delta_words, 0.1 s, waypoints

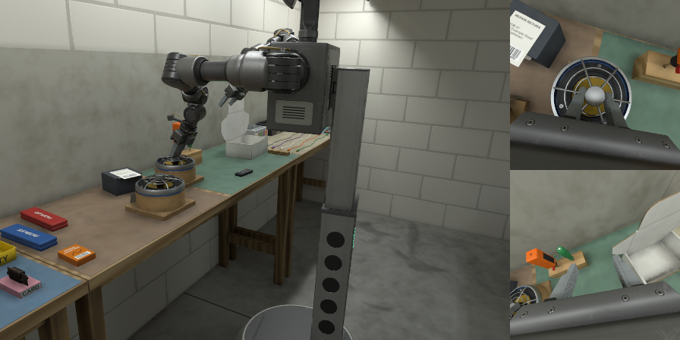R -136 218 1857, -56 70 44, 62 0 79, 64. L -327 398 1540, -44 87 23, 45 0 89, 34. Base. Camera 531, 1 29 96, 100 -3 0

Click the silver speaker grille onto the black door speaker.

R left 4 down 2 away 1 tipaway 0 L left 1 down 20 near 1 tipnear 1 tipright 2 close 12 B500500500
